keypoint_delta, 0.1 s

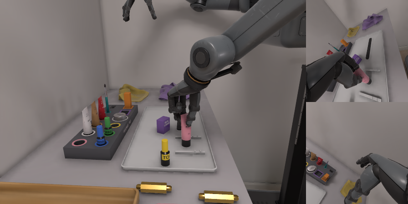R -51 -68 926, 0 100 0, -99 0 13, 96, tips 17 -13 122, 29 106 123, 6 107 125, -18 107 121. L 85 240 563, 0 100 1, 51 1 -86, 8, tips 17 -34 123, 25 -60 125, 6 -58 124, -13 -40 63. Camera 1108, -1 31 95, 100 4 0

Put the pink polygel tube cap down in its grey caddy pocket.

R500500500 L497484501496500506504501491t502488496i500506498m500505498r500500497
